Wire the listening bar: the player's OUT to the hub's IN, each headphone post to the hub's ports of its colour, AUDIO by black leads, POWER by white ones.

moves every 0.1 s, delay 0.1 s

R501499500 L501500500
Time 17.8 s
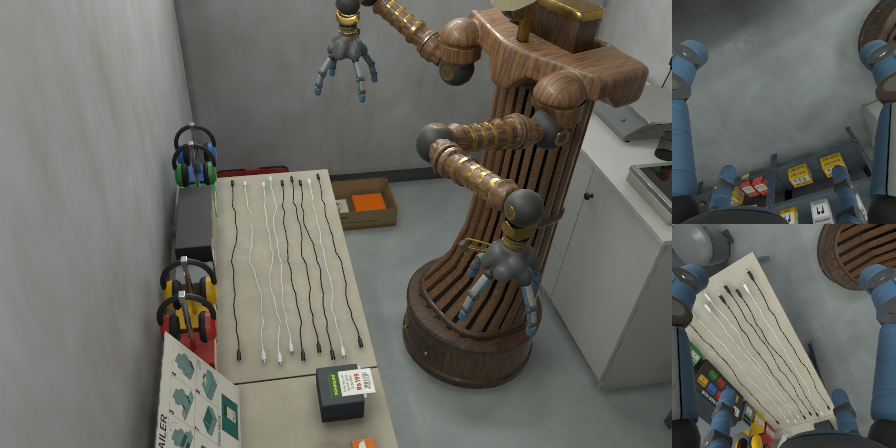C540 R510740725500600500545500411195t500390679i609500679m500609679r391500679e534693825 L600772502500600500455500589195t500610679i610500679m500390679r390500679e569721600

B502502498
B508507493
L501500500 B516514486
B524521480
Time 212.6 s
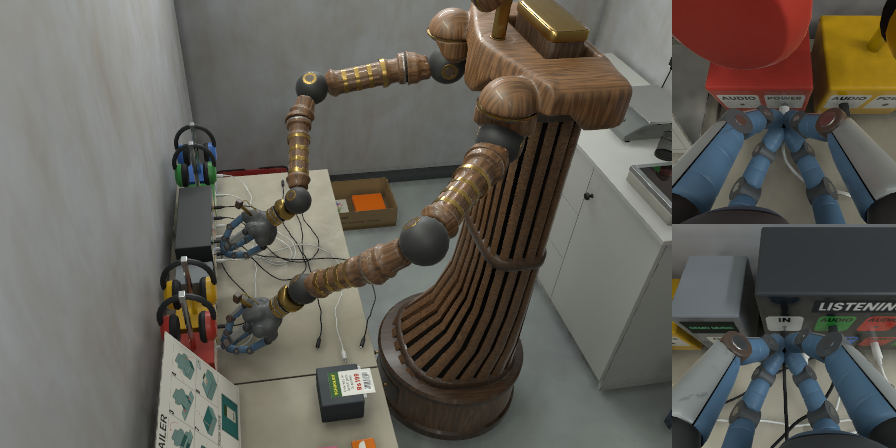C540 R416820602420559489531557576005t500488679i513500679m500513679r487500679e482732703 L426836522424565489445446563006t500512679i513499680m499487679r487498679e549720497

Rm489476484r525513482 Lr522493486
L490498498r523494485
Lm493523485
Lm494524485r523495485
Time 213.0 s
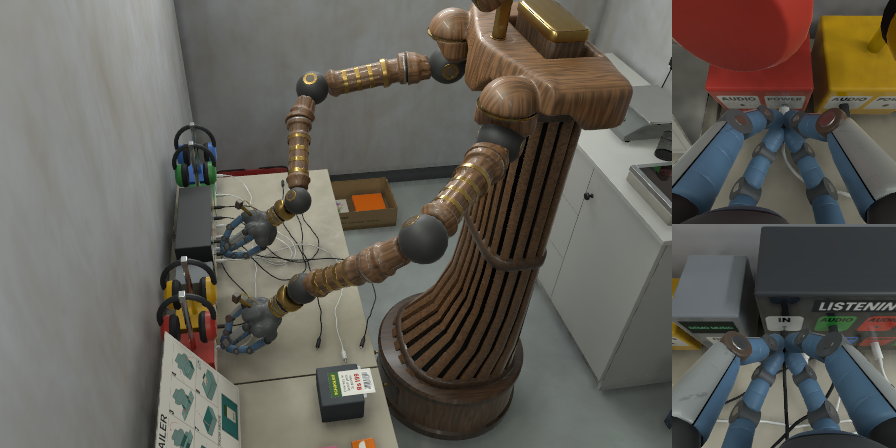C540 R416820602420559489531557576005t500488679i513500679m500513679r488500679e482732703 L425836521425565489444446563006t500512679i513499680m498486680r486497680e548719498

Lr524495485
Lr524496485
Lm495524484
Rm488475484r525513482
Rm488475483 Lm495525484r524497484
Rr525514481 Lr525497484
R500500501 L491495499m496525484
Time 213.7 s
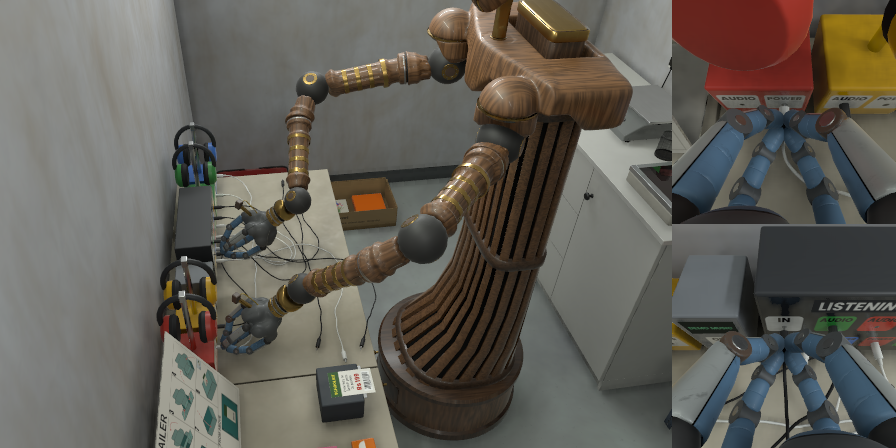C540 R415820602420559489531557576005t500488679i513500679m501512679r488499679e482732703 L425836521425565489444446563006t500512679i513499680m498487679r487498679e548719498

R499501501 L493492500r525498484
R498501501r526514481 L492492500
R496499501 L491495499m495524484
R495498501 L489495499
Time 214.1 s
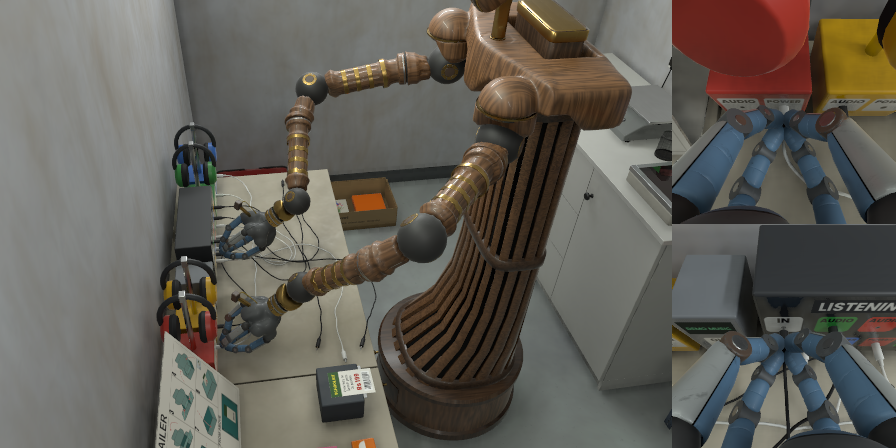C540 R415821602420559489531557576005t500488679i513500679m501512679r488500679e482732703 L425835522425565489444446563005t500512679i513500680m500488679r488499679e548718498

R493498501m487475482 L487495498r524497484
R491499500 L487496498
R490499500 Lm496525483r525498484
R489499501
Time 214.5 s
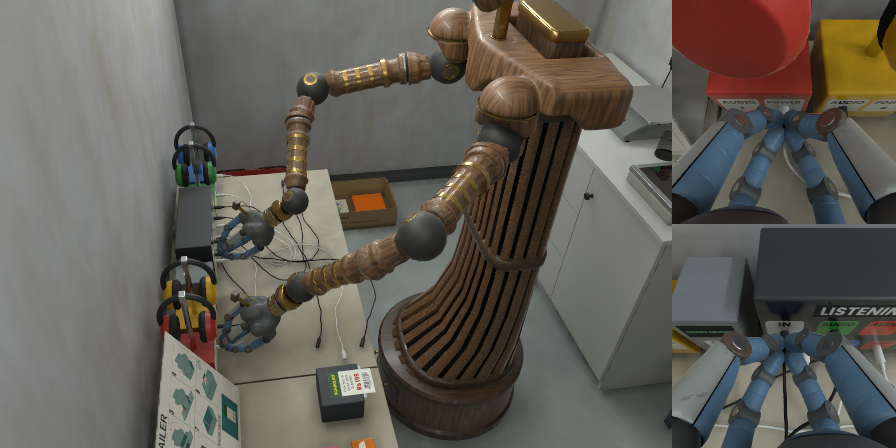C540 R414820601420559489531557576005t500488679i513500679m500513679r487500679e482732702 L425835522425566489444446563005t500512679i513500680m499487679r487499679e547717498

R489499501 Lm497525483
R490498501r527513481
R490498501m487473482 Lm497526483
Rm488472481 Lr525499483
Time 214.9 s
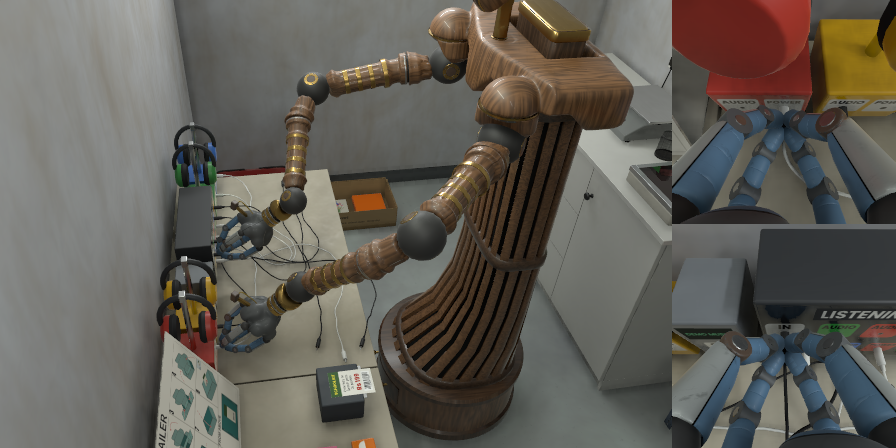C540 R413821601421560489532556576006t500488679i513501679m500514679r487501679e483732702 L425835522425566489444446563005t500512679i513500680m499487679r488499679e546717499

hold
Rt500499500i500499500m488474481r526512481 Lt500501499i500500499m498525483r524499483
R493499502t500493500i506499500m487480482r519512482 L491496499t500506499i506500499m498518484r518499484
R496499502t500487500i512500500m487487483r512512483 L495496500t500512500i511500500m498511486r510499486
R499498502m487489484r510511484 L498495500t500511500i511500500m498507486r508499487
R503497502m488491487r508511487 L502494501m498506488r506499489
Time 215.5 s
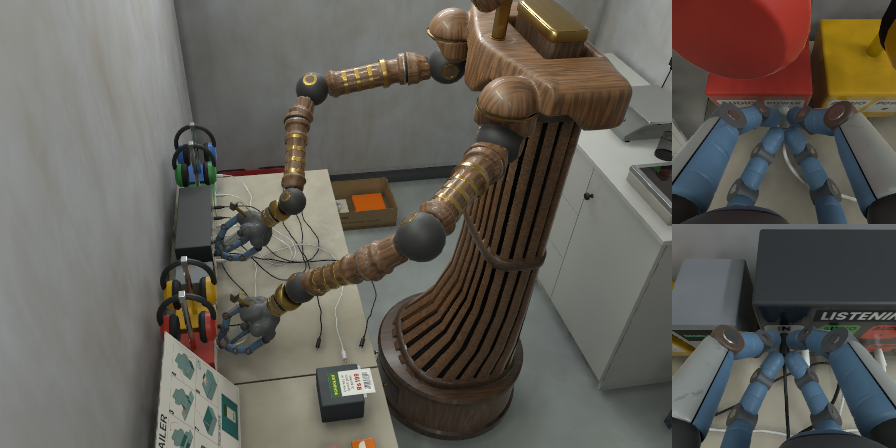C540 R412821601421560489532557576017t500479679i520500679m499516676r484502675e482732702 L424835521425565489444446563015t500521679i519500679m499486675r486499675e547718498

R505497503i503500500m489491490r509510490 L504494502m498505492r505500492
R506497502m490492492r508510493 Lm498504495r504500495
R507493502m492493495r508509495 L505492502m498503498r501499499
R507490502m492495497r507508496 L504490501m501491507r490499508
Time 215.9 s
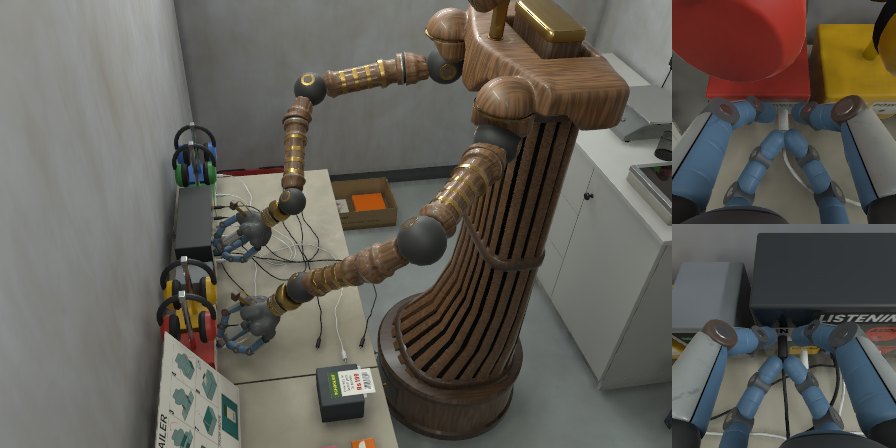C540 R412820602420559489531557576022t500475679i525500679m495517672r481504673e482732703 L424834522424564489445446563018t500525679i524500679m498487668r488500668e549718497

R507485501m493495498r506507497 L504485501m501489509r488499510
R508479501m494495498r506506498 L506480502m502490508r490500508
R514470505m499499501r503499500 L511475503
R522468511m504505505r497494504e497480511 L516472504
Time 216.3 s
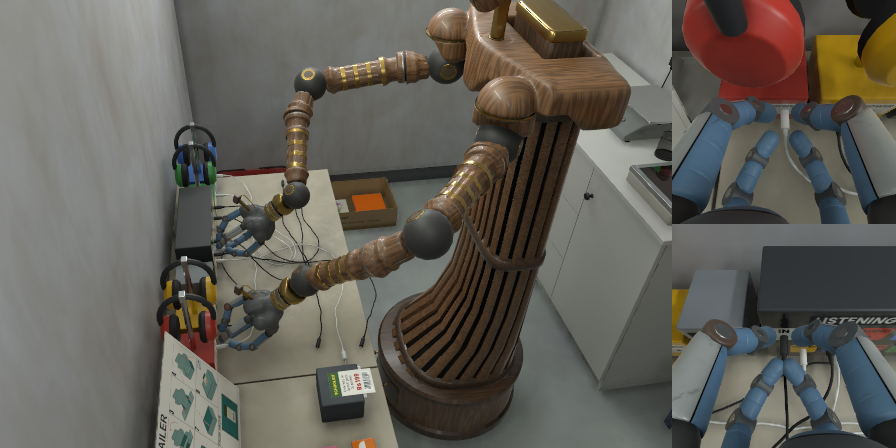C540 R415813602420558488531557576024t500475679i525500679m491519674r480508674e482729704 L427827522423563489445445563029t500525679i525500679m500477678r476500678e551713496

R524475524499505499500m505505505r496493504e498484515 L522475507501496499500m500499501
R524486536499511497500m505505504r496496503e499494516 L527482511502491497500
R521495544499515496500m506503502r497497502e500501517 L528489515503489496500
R519500546499517496500e500504516 L529492517503488495500
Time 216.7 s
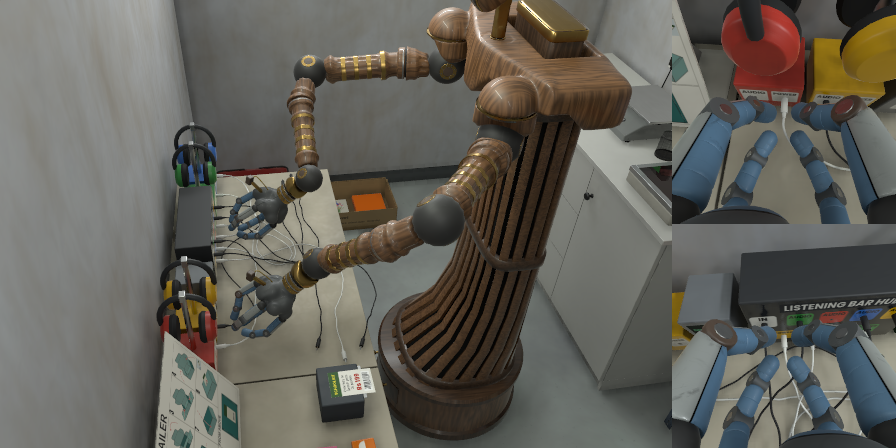C540 R426804613420560496540557572029t500475679i525500679m496524679r476502678e481722712 L437818525426566484439445557030t500525679i525500679m500475679r476500678e554702494

R518501546498518497500m503501500r499498500 L530493517503487495500
R519503547499518497500 L531495518503486495500
R518502547499518496500 L530494518503486496500
R518504547499518496500 L531497518503487495500
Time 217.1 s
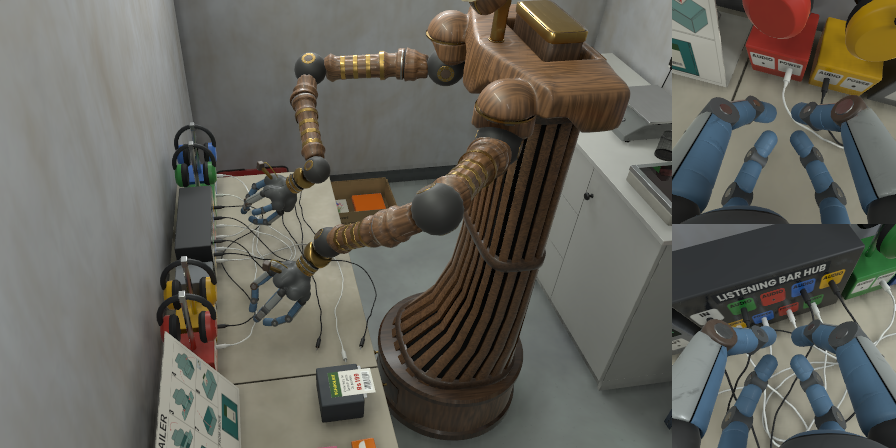C540 R434805634425564513559557557030t500475679i525500679m500525679r475500679e481724721 L451815531435571474426447541030t500525679i525500679m500475679r476500678e554696496

R517505548499518496500 L530498517503487495500
R517505548499517496500 L530497518503487495500
R516505548498517496500 L530498518503487495500
R516506548498518496500e506504523 L530498518503487495500
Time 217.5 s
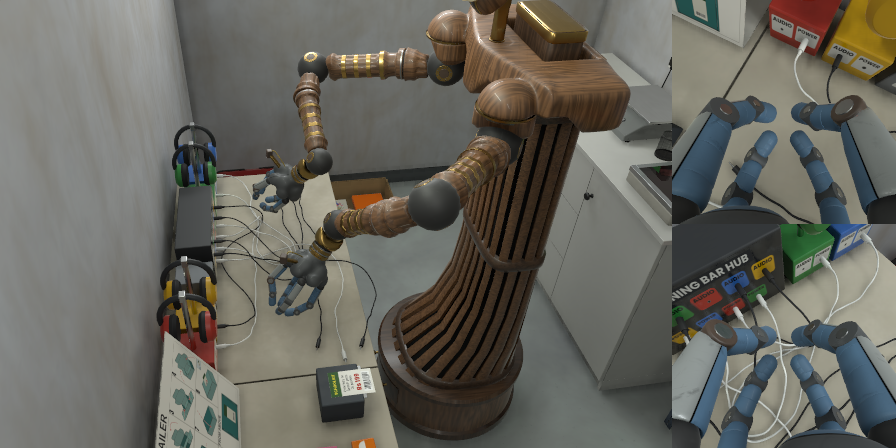C540 R441807654434569529574555539031t500475679i525500679m500525679r475500679e483728732 L464815538446577466416451523030t500525679i525500679m500475679r476500678e552694497

R516507548499518496500e502484516 L530498518503486495500e490507503
R516506547499518496500e500467511 L531499518503486495500e491508503
R516506548499518496500e501468513 L531501517503487495500
R516506548499518496500e505484520 L530499518503487495500
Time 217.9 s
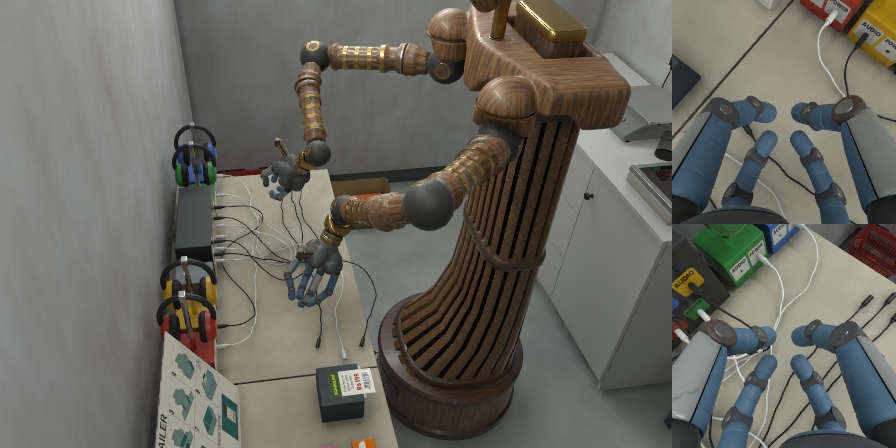C540 R449810675447573542584552517031t500475679i525500679m500525679r475500679e485722741 L478814545458582460410456504030t500525679i525500679m500475679r476500678e549696498

R516506548498518495500e507487523 L530499518503487495500
R515506549498517495500e508487525 L530498519503487495500
R515507549498517496500e511497529 L531500518503486495500
R515506547499517496500 L530499517503487495500
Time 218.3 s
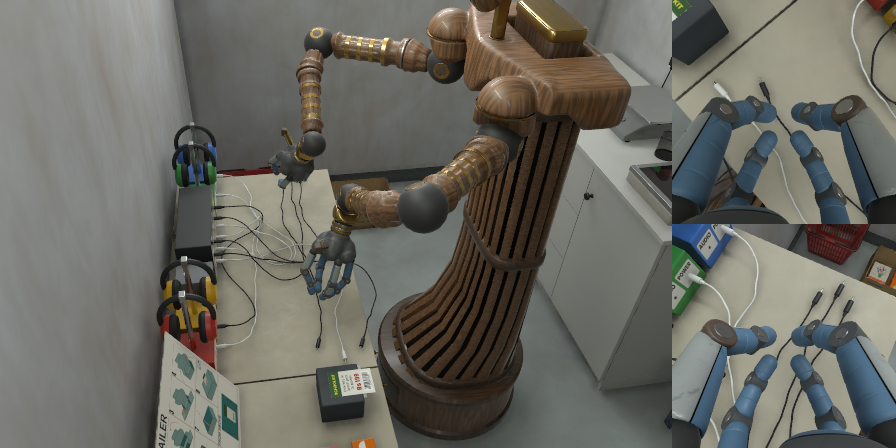C540 R455812693461577551588547496031t500475679i525500679m500525679r475500679e488714752 L490814551470586458409462487030t500525679i525500679m500475679r476500678e547699500

R511503531499512497500 L520499512502491496500
R505501512 L508499505
hold
hold
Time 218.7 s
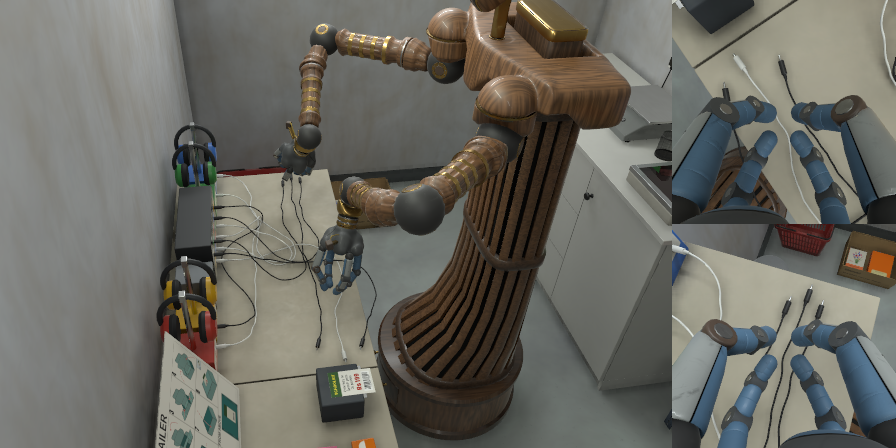C540 R460814707473579555588544480031t500475679i525500679m500525679r475500679e493715762 L499814555480588457410467473030t500525679i525500679m500475679r476500678e545701500

hold
hold
hold
hold
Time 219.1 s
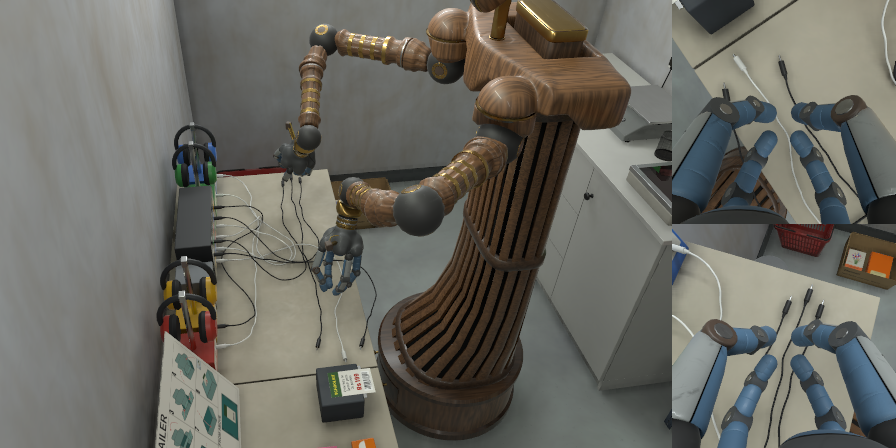C540 R460814707473579555588544481031t500475679i525500679m500525679r475500679e493715762 L498814555480588457409467473030t500525679i525500679m500475679r476500678e545701500

hold
R499509519498505499500 L495511487500496501500
R497520538496511499500 L489523473499492501500
R496525546495513499500 L487527469499490500500
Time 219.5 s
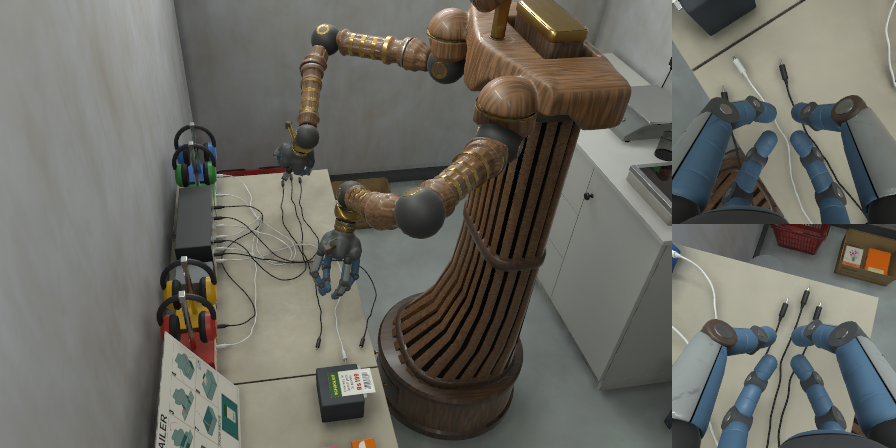C540 R460816709475580555588543478031t500475679i525500679m500525679r475500679e494716764 L497816553481588457410466471030t500525679i525500679m500475679r476500678e545703500

R496524545495513499500 L487526470499490501500
R496525544495513499500e519514526 L489527470499490501500
R497527542495513499500e518513523 L489528471499490501500
R497532538496511499500 L489530474499492501500
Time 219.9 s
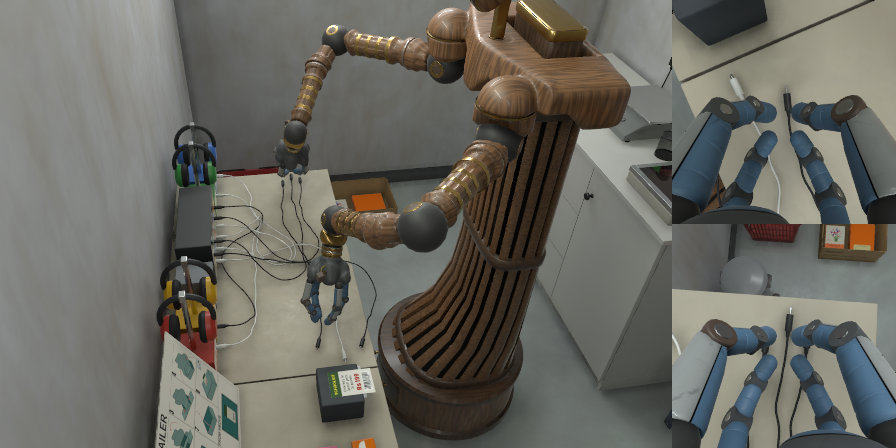C540 R458829731489584553581538455031t500475679i525500679m500525679r475500679e504722778 L491830538489587453417466457030t500525679i525500679m500475679r476500678e548711498

R498534531497508499500 L491532478499494501500
R499528518498504500500 L495526487499497501500
R500519506 L500518496
R501508500 L502509500
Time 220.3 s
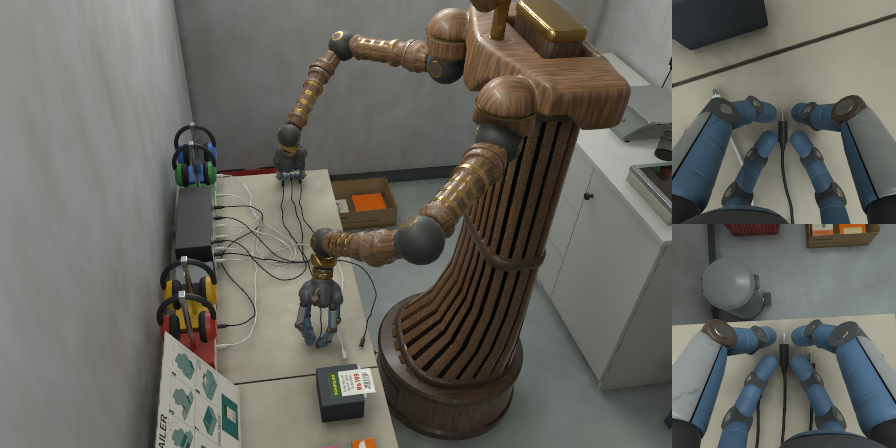C540 R457842742496587550576535445030t500475679i525500679m500525679r475500679e510730784 L487843530492587451420465451030t500525679i525500679m500475679r476500678e547721498

L501502500
Rm499503501r497502502 Lr498499501
Lm499497501r498499501
Rt500503500i497500500m499500501r499502502 Lt500498500i497500500m499501501r501499501
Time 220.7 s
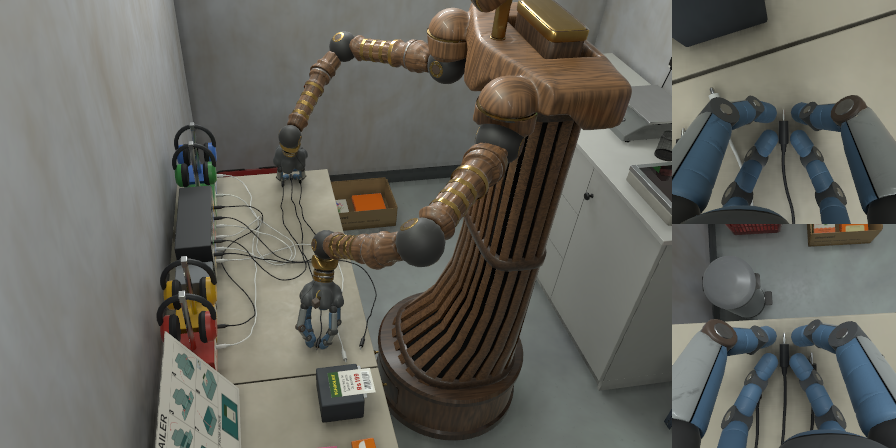C540 R457843742495587549576535445028t500475679i525500679m501522678r477499678e510731784 L488844530492587451420465451028t500525679i525500679m501477678r477501678e547722498

R501504501t500506500i495500500m499497501r503502501 L500502499t500495500i495500500m499503501r503499501
R501505501i495500500r503501501 L500503499
R502506501t500506500i494500500m499497501r503501501 L501504500t500495500i495500500m499503501r503499501
R502505499t500501499i498500499m500501500r498501500 L501504501t500495500i495500500m499497501r497499501
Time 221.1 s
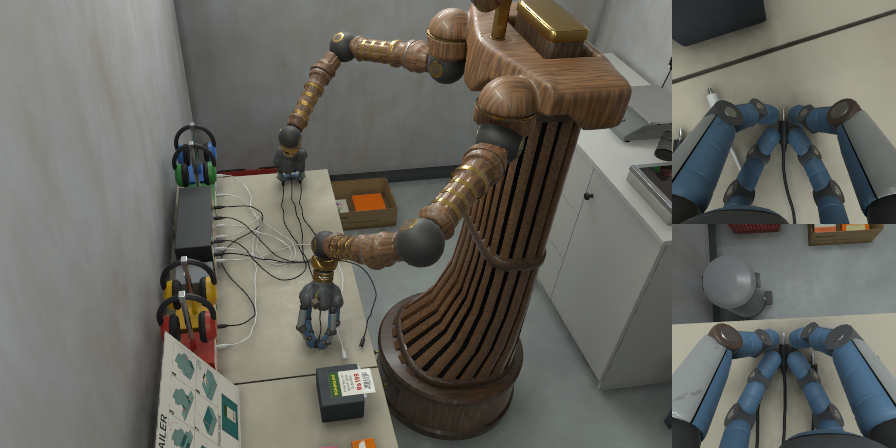C540 R457844742495587549576535445018t500480679i520500679m501518678r484499678e510731784 L487844530491587451420464451019t500520679i520500679m502482678r482501678e547723499

R502504499t500504498i495500497m499497499r502502499 L501504500t500499499i498500499m498499500r499498500
R501504499t500504498i495500497r502503499 L501504500t500499498i497500497m497501499r501498499
Lt500500499m497501500
R502502500i498500500 L501501500e497500502
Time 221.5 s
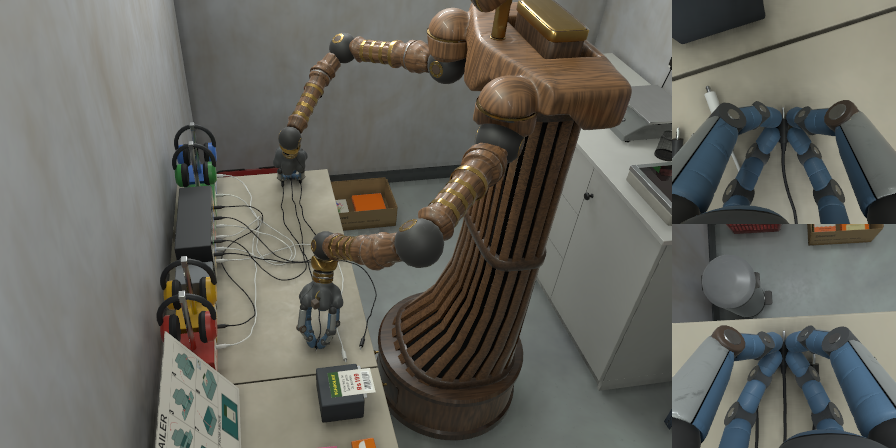C540 R457845742495587549576535445010t500484678i515500677m503514676r487496676e510732784 L487845530491587451420464451014t500517677i516500677m504484676r484503676e547723499

R502497500t500501500 L501496500r499497501e498496501
R502491500501498500500i499500500 L501490500500501500500e499492500
R502486498501492500500 L498483503500507500500i500500501
R502483496501486500500 L493478506500513500500
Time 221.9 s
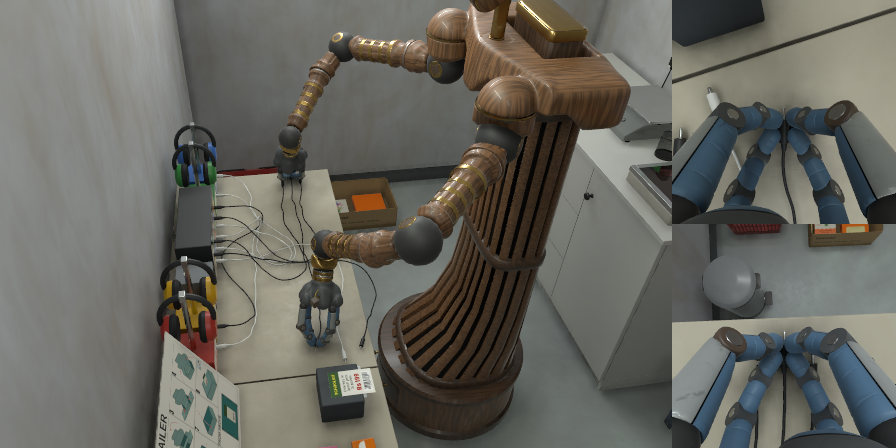C540 R457843742494587549577535448010t500485678i514500677m502515677r485498677e510731784 L487843531491587451419465453015t500517678i515500676m502483677r482501677e546721499

R502486491500483500500 L486481509500516500500
R501491487500482500500 L479486510500517500500
R500495484500482500500 L475490511500517500500
R500496483500482500500 L474493512500517501500
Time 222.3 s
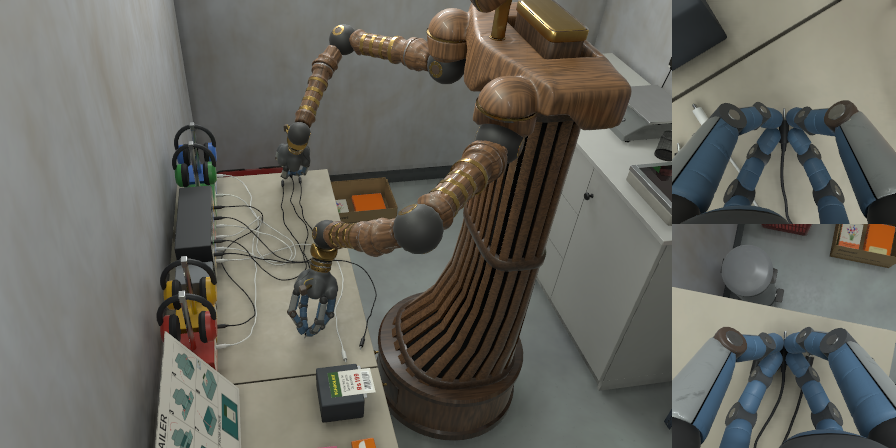C540 R457838738483587547587535466010t500486678i514500677m501515677r485498677e510725785 L481836534481587454411465471015t500517678i516500677m502483677r482501677e545714499

R501498483500483500500 L475494513500517501500
R502498483500483500500e495492495 L476494513500516501500
R503499483500482500500e495491495 L476496515500516500500
R504500484500482500500 L477498516500517500500
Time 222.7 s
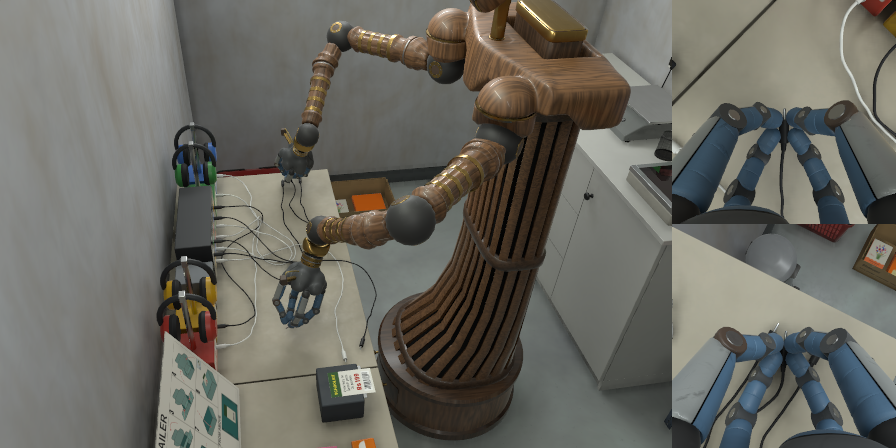C540 R456837729470586541593535494010t500486678i514500677m501515677r485498677e508721784 L467833541468586461407465497015t500517678i515500677m502483677r482501677e542710502

R504501484499483500500 L477500516501517501500
R503501483499483500500 L478501517501517501500
R503501483500482500500 L480503518500517500500
R503501483500482500500 L481505519500517500500
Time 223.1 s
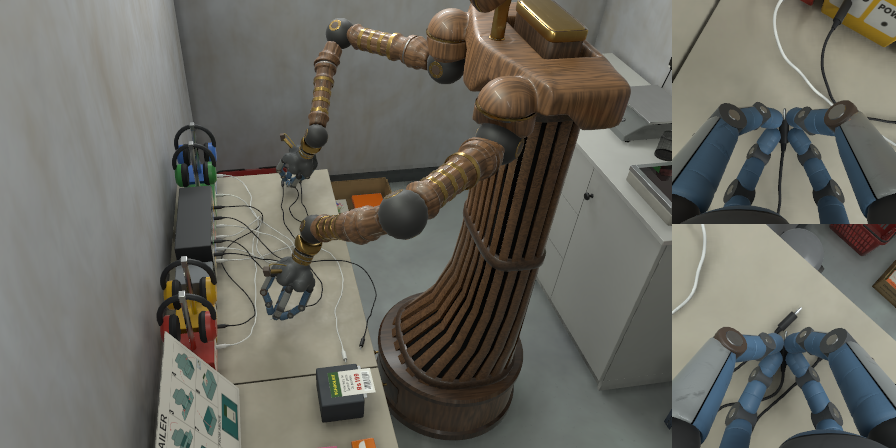C540 R457838722460586531592535519010t500486678i514500677m501515677r485498677e507718783 L456834549460587470409465521015t500517678i515500677m502483677r482501677e538708505

R503503484499482500500 L481506520500517501500
R501503484499482500500 L481507520501516501500
R496503488500483500500 L481509519501516501500
R491504493500483500500 L480510516500517500500e491510508
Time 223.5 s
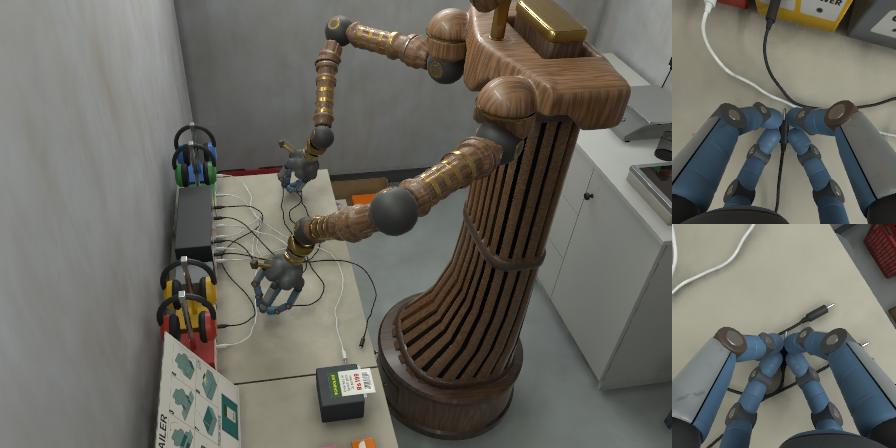C540 R457839714454587519583535543010t500486678i514500677m501515677r485498677e506715782 L447837558453587481417465543015t500517678i515500677m502483677r482501677e533709509

R487504498499482500500 L478509508500517500500e497514502
R487503503499483500500e508495510 L477506501501516501500e498509502
R490502504499490500500e509506511 L484504497501509501500e497505503
R495504502e505513508 L494505498
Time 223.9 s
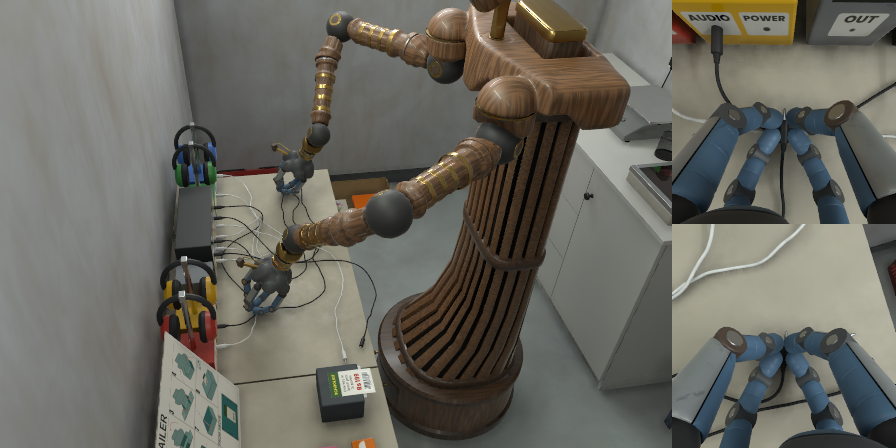C540 R451841713451587507570535562010t500486678i514500677m501515678r485499677e508712784 L437841561450586493430465562015t500517678i515500677m502483677r482501677e531712511

R498502501e503511503 L499502499m498502499r503499499
R500501500500500501500e500506500 L501501499500500500500
hold
hold
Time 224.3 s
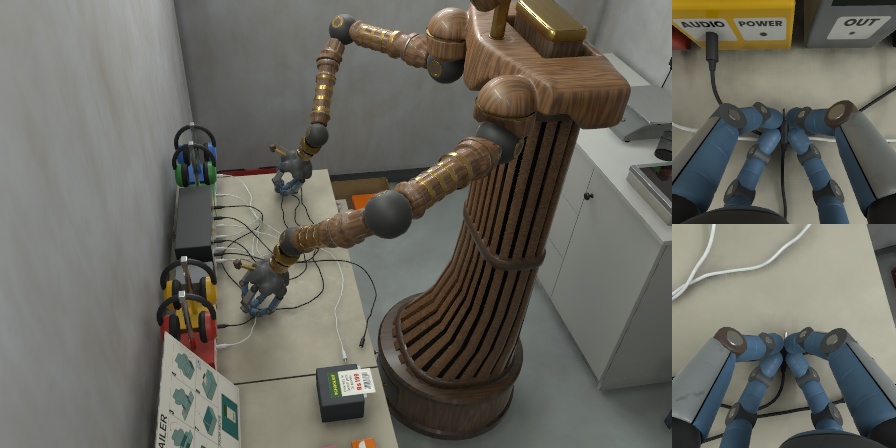C540 R450842714450587506569535563010t500486678i514500677m501515678r485499677e510715786 L436842561450587493430465562015t500517678i515500677m502483677r482501678e530713512

hold
hold
L501499499
hold
hold
